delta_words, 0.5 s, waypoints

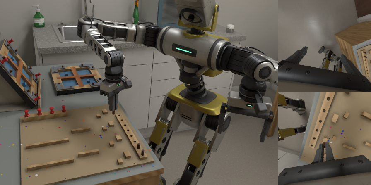R -73 570 999, 1 100 -1, -55 0 -83, 8. L 329 467 700, 0 100 0, -96 0 30, 110. Base. Camera 671, 2 45 89, 100 -6 0

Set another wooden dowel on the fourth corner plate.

R left 117 away 150 cw 31 close 8 L right 0 B500500500
